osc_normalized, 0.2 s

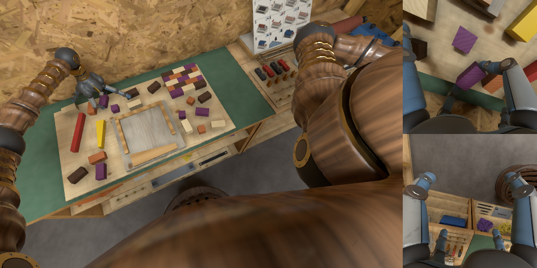R 70 -747 228, 0 0 -100, 46 89 0, 195, tips 0 -110 179, 109 0 179, 0 109 179, -109 0 179. L 823 265 41, 0 0 -100, -96 29 1, 68, tips 0 43 180, 146 0 158, 0 -45 180, -146 0 157. Base. Camera 93 -25 836, 39 -15 -91, -37 -93 0

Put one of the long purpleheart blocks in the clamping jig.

[0.000, 0.000, 0.000, 0.000, 0.000, 0.000, -1.00, 0.000, 0.000, 0.000, 0.000, 0.000, 0.000, 0.000, 0.000, 0.000, 0.000, 0.000, 0.000, 0.000, 0.000, 0.000, 0.000, 0.000, 0.000, 0.47, 0.000, -0.056, -0.020, -0.054, 0.000, 0.040, 0.000, 0.085, -0.031, 0.054, 0.000, 0.040, 0.000, 0.000, 0.000]
